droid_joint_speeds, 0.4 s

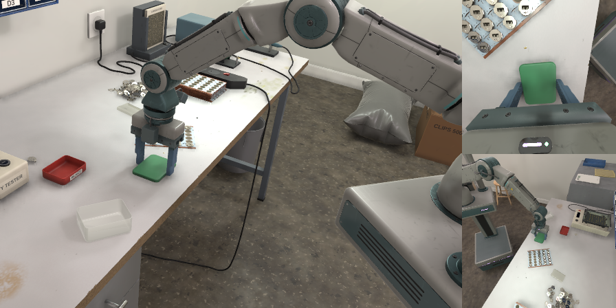R joints -49 67 -6 63 8 50 87, 516 473 754, 0 0 -100, -71 -71 0, 70. Torso joints 513. Camera -377 740 1356, 77 -39 -51, -37 -92 14

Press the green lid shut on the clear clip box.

[0.02, -0.12, 0.04, 0.06, -0.06, 0.06, 0.05, 0.44, -0.003]
